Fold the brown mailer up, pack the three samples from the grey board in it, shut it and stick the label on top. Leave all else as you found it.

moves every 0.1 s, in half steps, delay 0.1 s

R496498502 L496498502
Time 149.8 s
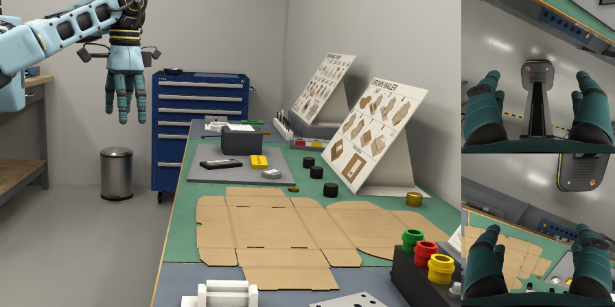C513 R447537502500600500458500591112t519434631i519566631m481566631r481434631e393515460 L428539614500600500542500409112t519566631i519434631m481434631r481566631e380494672

R496492502 L498492501
R496478502e503482501 L498480501e502482499
R498462501e500462500 L498462501e502462499
R498448501e500446500 L496448502e500448500
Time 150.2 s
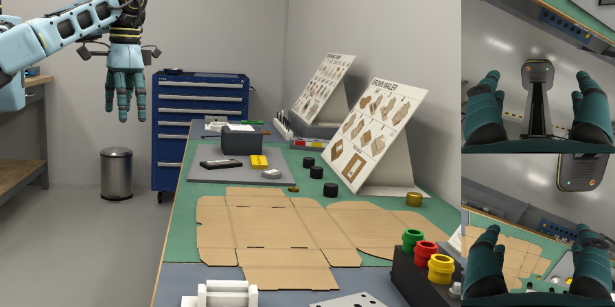C513 R447534502500600500458500591112t519434631i519566631m481566631r481434631e393513460 L428537614500600500542500409112t519566631i519434631m481434631r481566631e380491672

R496448500e497444499 L496448500e500446500
R496458500e500456500 L496458500e500458500
hold
hold
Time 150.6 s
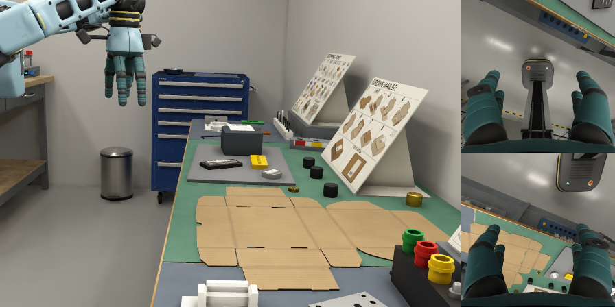C513 R447527502500600500458500591112t519434631i519566631m481566631r481434631e393505460 L428530614500600500542500409112t519566631i519434631m481434631r481566631e380484672

hold
hold
L496498502
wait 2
B501497499
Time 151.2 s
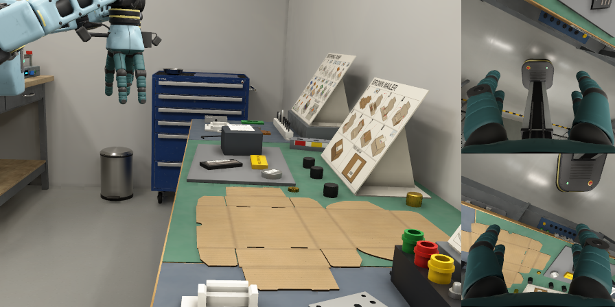C513 R447527502500600500458500591112t519434631i519566631m481566631r481434631e393505460 L428529614500600500542500409112t519566631i519434631m481434631r481566631e380484672

B503491496
B506484492
B509476489
R503502496 B512468485
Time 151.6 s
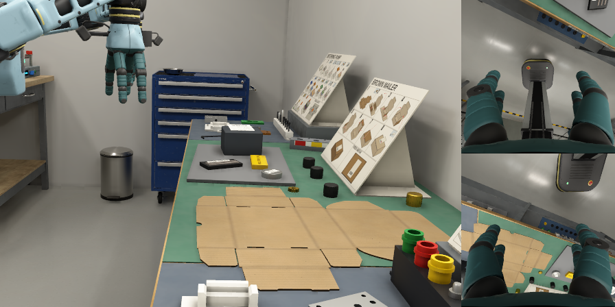C513 R448527498500600500460500591112t519434631i519566631m481566631r481434631e395505454 L431529610500600500541500409112t519566631i519434631m481434631r481566631e386484667

B514461482
B516456479
B518450477
B520445475
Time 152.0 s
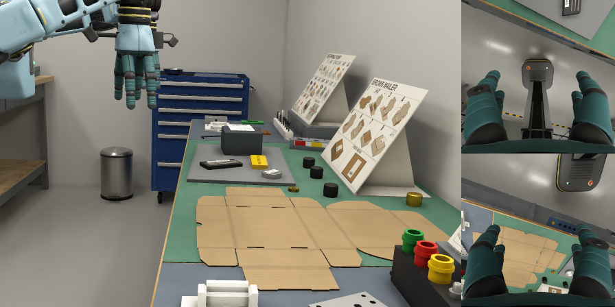C513 R457527479500600500464500593112t519434631i519566631m481566631r481434631e401505437 L446529592500600500536500407112t519566631i519434631m481434631r481566631e404484651

B521441473
B522439472
B522436471
B523435470
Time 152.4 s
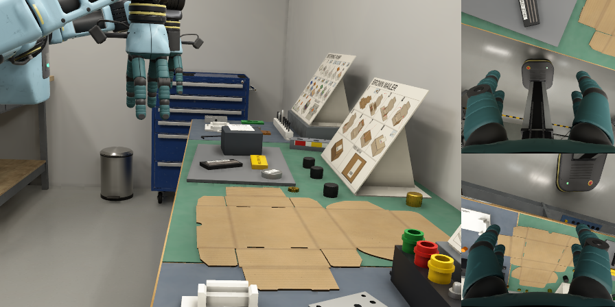C513 R466527455500600500471500596112t519434631i519566631m481566631r481434631e407505420 L462529568500600500529500404112t519566631i519434631m481434631r481566631e422484632

B523434469
B523436470
B522437471
B521440472
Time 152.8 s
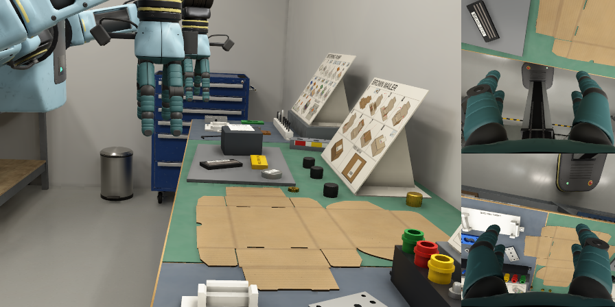C513 R476527419500600500480499598112t519434631i519566631m481566631r481434631e414505387 L483529532500600500520500402112t519566631i519434631m481434631r481566631e452484597

B520443473
B519447476
B517452478
B515459481
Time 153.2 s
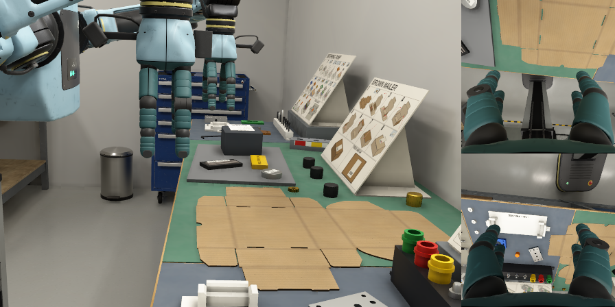C513 R480527394500600500487500599112t519434631i519566631m481566631r481434631e416505370 L495529506500600500513500401112t519566631i519434631m481434631r481566631e466484577

B513465484
B511472487
B508479490
B505487494
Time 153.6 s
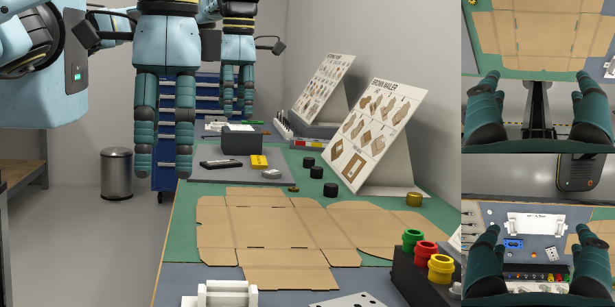C513 R483527376500600500491500600112t519434631i519566631m481566631r481434631e418505354 L503529487500600500509500400112t519566631i519434631m481434631r481566631e477484560

hold
hold
hold
hold
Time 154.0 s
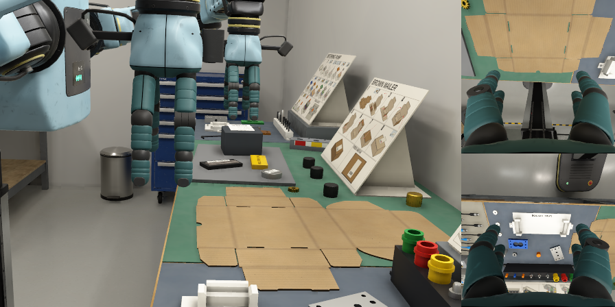C513 R483527372500600500493500600112t519434631i519566631m481566631r481434631e418505351 L504529483500600500508500400112t519566631i519434631m481434631r481566631e479484556

hold
L500500497
hold
hold
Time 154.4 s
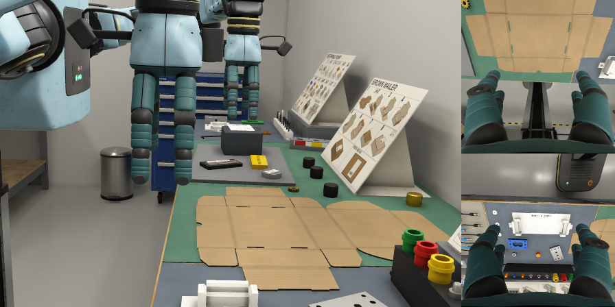C513 R483527372500600500493500600112t519434631i519566631m481566631r481434631e418505351 L505529483500600500508500400112t519566631i519434631m481434631r481566631e480484555

hold
R497498503 E508502
E530507
E564515
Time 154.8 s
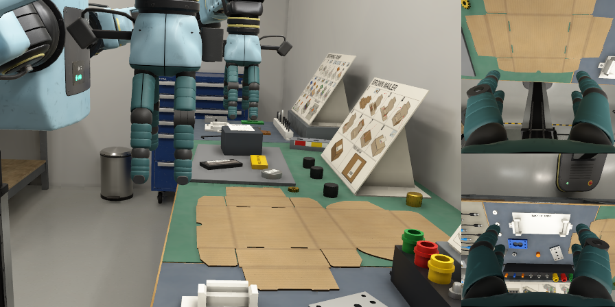C513 R483527372500600500493500600112t519434631i519566631m481566631r481434631e418505351 L504529483500600500508500400112t519566631i519434631m481434631r481566631e480484555

E598523
E625530
E636533
E632531
